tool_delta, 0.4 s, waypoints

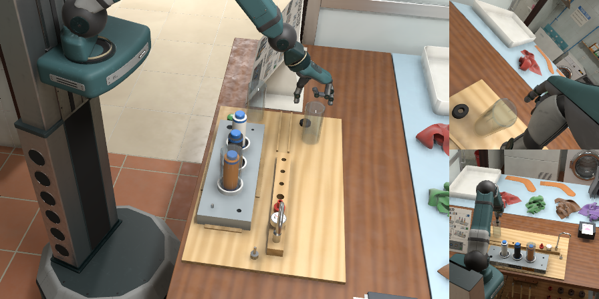R 283 922 1266, -1 100 0, 100 1 -4, 56, tips 15 -1 124, 15 95 126, 6 44 74. Base. Camera 1096, 2 66 75, 100 -3 0

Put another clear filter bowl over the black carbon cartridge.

R517515502499500497501t500500500i500500500m500500500 B500500500
